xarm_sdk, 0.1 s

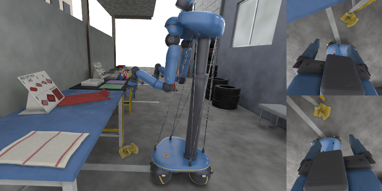R 434 -245 882, 18 0 -98, -1 -100 0, 94. L 434 253 877, 22 -3 -98, 0 -100 3, 94. Base. Camera -336 1405 1232, 47 -84 -26, -87 -49 3
right.set_servo_cartesian([433.9, -245.4, 881.8, -179.9, -10.2, -0.4])
right.set_gripper_position(849)
left.set_servo_cartesian([433.8, 253.3, 876.6, 178.4, -12.4, 0.3])
left.set_gripper_position(847)
base.move(0.0, 0.0, 0.0)

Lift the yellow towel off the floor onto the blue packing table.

right.set_servo_cartesian([434.3, -247.0, 881.1, -179.7, -10.1, -0.4])
left.set_servo_cartesian([434.2, 251.6, 876.9, 178.6, -12.4, 0.2])
base.move(9.5, -41.5, 3.2)
